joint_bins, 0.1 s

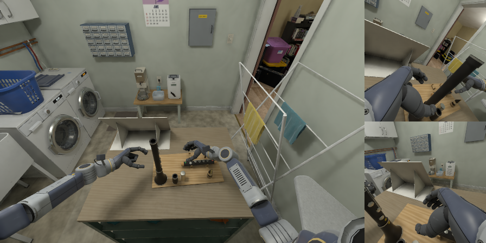R joints 38 25 -51 69 68 -42 -6, 577 -72 182, 2 71 -71, 99 8 11, 53, tips 15 13 125, 21 81 126, 4 81 125, -13 81 122, -28 83 109. L joints 60 59 -112 64 -11 37 136, 540 149 218, -7 -91 -40, -100 8 -1, 63, tips 15 -8 124, 23 -86 126, 6 -85 125, -10 -40 66, -22 -39 60. Torso joints 807. Base. Head -5 42. Camera 118 -6 835, 74 -6 -67, -9 -100 0

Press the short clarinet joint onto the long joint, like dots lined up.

131 127 122 133 107 132 140 141 128 128 128 128 128 128 128 128 128 128 128 128 128 128 128 135 131 127 139 129 121 131 168 128 128 128 128 128 128 128 128 128 128 128 128 128 128 128 128 128 128 128 128 128
